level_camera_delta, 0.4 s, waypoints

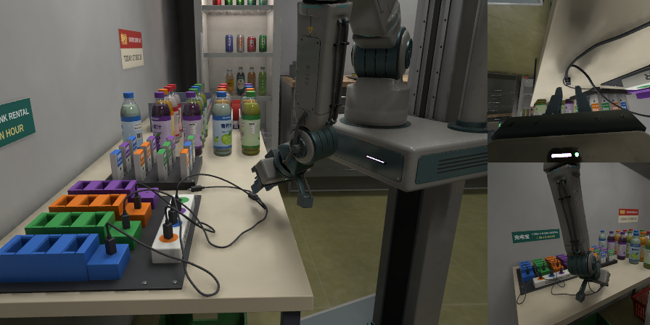R 42 310 796, -38 65 66, -87 0 -50, 25. Base. Camera 357, 0 30 95, 100 0 0

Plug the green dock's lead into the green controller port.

R496502506500500500500 B500500499
